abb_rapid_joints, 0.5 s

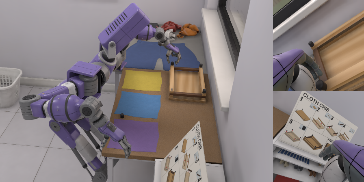R joints 118 119 -70 123 97 -67 6, 336 -466 203, 0 0 -100, 100 0 0, 96, tips 15 -12 123, 21 106 124, 4 106 125, -13 107 122. L joints 117 120 -92 102 90 -48 2, 315 612 94, 0 0 -100, -95 -32 0, 33, tips 15 -23 124, 23 -71 125, 6 -70 125, -10 -40 65. Torso joints 366. Base. Camera 766 -1519 1209, -26 80 -53, 94 33 3
T_ROB_R: MoveAbsJ [118.4,118.7,-70.4,122.9,96.9,-67.0,5.9], vmax, fine, tool0;
T_ROB_R: g_MoveTo 96.0;
T_ROB_R: Set_thumb [15.0,-12.0,123.1];
T_ROB_R: Set_index [21.1,105.7,124.2];
T_ROB_R: Set_middle [4.0,106.3,125.3];
T_ROB_R: Set_ring [-12.5,106.7,121.6];
T_ROB_L: MoveAbsJ [117.4,119.8,-92.0,102.3,89.6,-47.9,1.7], vmax, fine, tool0;
T_ROB_L: g_MoveTo 32.8;
T_ROB_L: Set_thumb [14.5,-22.8,124.2];
T_ROB_L: Set_index [23.2,-70.7,125.5];
T_ROB_L: Set_middle [6.1,-70.4,124.8];
T_ROB_L: Set_ring [-9.9,-40.5,65.2];
Set_torso [366.4];
Set_base [0.0,0.0,0.0];

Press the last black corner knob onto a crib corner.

T_ROB_R: MoveAbsJ [118.3,118.8,-70.9,122.9,96.7,-66.7,5.8], vmax, fine, tool0;
T_ROB_L: MoveAbsJ [118.7,121.2,-85.8,104.0,90.3,-55.3,2.2], vmax, fine, tool0;
T_ROB_L: g_MoveTo 34.6;
T_ROB_L: Set_thumb [14.7,-22.5,124.3];
T_ROB_L: Set_index [23.2,-71.6,125.5];
T_ROB_L: Set_middle [6.2,-70.9,124.7];
T_ROB_L: Set_ring [-9.9,-40.5,66.2];
Set_torso [368.4];
